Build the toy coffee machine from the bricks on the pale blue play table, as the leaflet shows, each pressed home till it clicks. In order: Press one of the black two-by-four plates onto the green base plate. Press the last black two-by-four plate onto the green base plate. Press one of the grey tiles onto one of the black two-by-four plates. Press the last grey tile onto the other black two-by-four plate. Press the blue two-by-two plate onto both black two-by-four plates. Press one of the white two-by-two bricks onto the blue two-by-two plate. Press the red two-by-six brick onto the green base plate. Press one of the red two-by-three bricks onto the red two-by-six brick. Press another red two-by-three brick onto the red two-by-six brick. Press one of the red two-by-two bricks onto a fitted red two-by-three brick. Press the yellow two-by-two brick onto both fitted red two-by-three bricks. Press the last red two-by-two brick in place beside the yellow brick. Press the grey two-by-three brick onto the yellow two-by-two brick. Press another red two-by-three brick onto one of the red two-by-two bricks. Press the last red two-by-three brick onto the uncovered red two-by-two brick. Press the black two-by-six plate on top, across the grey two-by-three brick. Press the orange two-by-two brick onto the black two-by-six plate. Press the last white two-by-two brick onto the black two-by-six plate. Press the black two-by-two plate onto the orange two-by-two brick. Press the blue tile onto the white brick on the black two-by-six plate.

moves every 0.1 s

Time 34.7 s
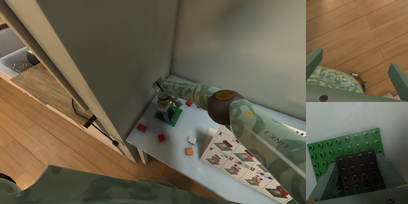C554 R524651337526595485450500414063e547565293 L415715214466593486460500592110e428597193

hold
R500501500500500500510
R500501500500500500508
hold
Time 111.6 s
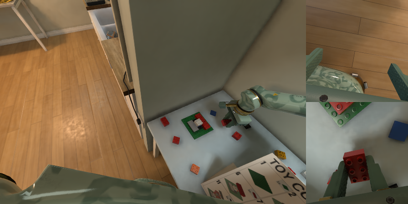C554 R594642322500600500504500600031e621548266 L415715215466593486460499592110e428597193

R470489513500531500500
R470493513500532500500
R470496512500532500500
R470498512500532500500
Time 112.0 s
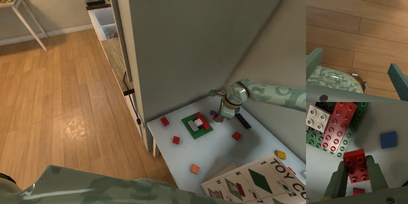C554 R582639327500600500547500588031e616550273 L415715214466593486460500592110e428597193

R471497512500532500500
R471497512501531500500
R475498511501528500500e484503514
R479501509500524500500
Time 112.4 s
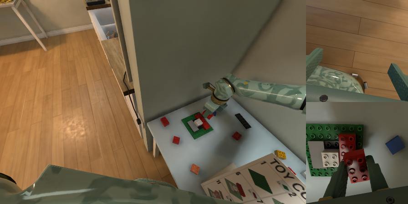C554 R570638332500600500581500559031e609552279 L415715214466593486460500592110e428597193

R485505506500518500500
R489509504500513500500
R494507502501507500500
hold
